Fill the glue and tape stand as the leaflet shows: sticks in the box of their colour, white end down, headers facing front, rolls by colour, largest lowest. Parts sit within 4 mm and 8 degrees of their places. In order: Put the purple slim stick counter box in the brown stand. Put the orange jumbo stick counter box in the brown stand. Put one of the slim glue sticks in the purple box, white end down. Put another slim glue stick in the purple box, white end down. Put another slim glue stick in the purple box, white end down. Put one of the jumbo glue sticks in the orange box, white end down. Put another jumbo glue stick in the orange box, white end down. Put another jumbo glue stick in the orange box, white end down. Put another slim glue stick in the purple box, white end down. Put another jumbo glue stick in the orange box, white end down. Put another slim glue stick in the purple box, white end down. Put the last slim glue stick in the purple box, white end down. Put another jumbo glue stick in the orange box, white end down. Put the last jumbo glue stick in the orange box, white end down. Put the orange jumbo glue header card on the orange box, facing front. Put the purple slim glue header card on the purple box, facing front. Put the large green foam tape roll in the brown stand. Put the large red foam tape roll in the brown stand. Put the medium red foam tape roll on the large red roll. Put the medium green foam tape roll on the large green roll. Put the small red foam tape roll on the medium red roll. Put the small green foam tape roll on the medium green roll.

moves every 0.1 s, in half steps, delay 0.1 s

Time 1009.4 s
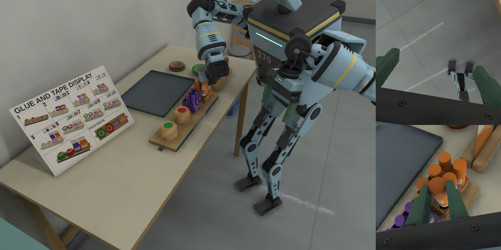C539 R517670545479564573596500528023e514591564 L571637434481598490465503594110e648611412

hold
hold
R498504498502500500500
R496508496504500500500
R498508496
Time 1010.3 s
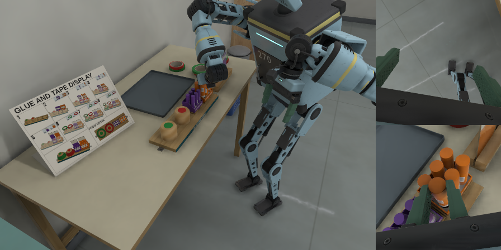C539 R516672544478563574596499528023e514593563 L571637434481598490465503593110e648611412

R500508500
R500508500
R500510502
hold
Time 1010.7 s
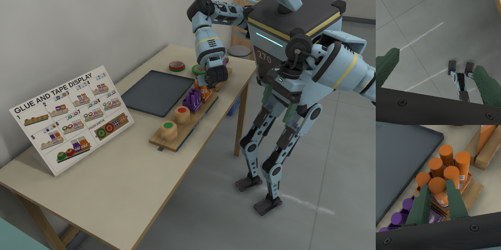C539 R516674544479563574596499528023e514595562 L571637434481598490465503593110e648611412

hold
hold
R500506500
R500512500
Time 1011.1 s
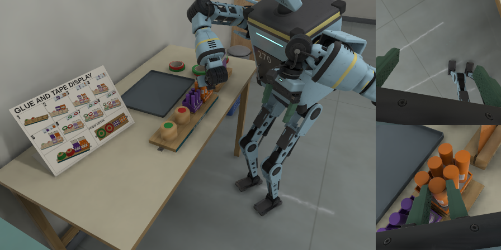C539 R516675544479563574596499528023e514595562 L571637434481598490465503593110e648611412

R500514500
R500512500e504504492
R500510500
R500506500500500500510
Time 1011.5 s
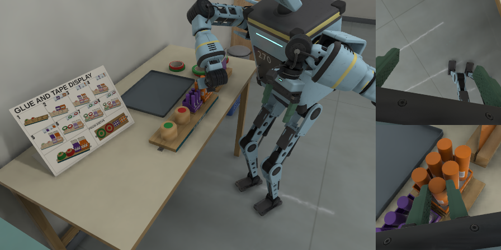C539 R516678544479563575596499528023e514597561 L571638434482598490465503593110e648611412

R500504500500500500507
hold
hold
hold
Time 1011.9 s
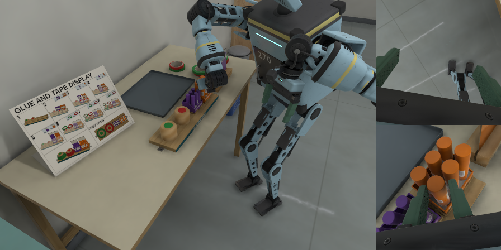C539 R516679544478563575596499528030e514597561 L571637434481598490465503593110e648611412

hold
R502480492
R505458488500500500504
R510440496496504500500
R515430513492512500500e500446536
